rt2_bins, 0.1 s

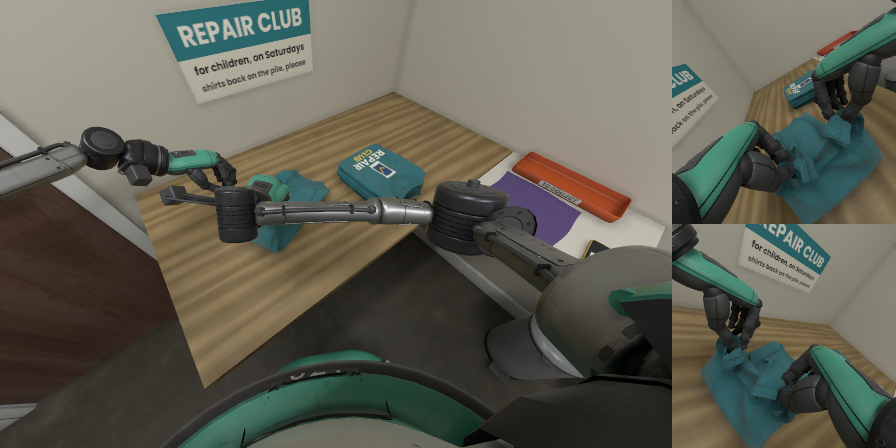R 466 101 136, 25 14 -96, 94 -28 21, 1, tips 14 39 125, 17 55 126, 4 56 125, -12 49 121, -27 51 110. L 538 189 135, 0 -26 -97, -59 78 -21, 1, tips 15 -39 124, 21 -54 127, 4 -56 124, -12 -48 121, -28 -50 110. Base. Head -9 49. Camera 110 -11 535, 58 -10 -81, -15 -99 1

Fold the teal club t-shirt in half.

0 135 122 127 128 125 129 255 128 128 128 128 128 128 128 128 128 128 128 128 128 128 128 136 122 127 128 126 130 255 128 128 128 128 128 128 128 128 128 128 128 128 128 128 128 128 128 128 128 128
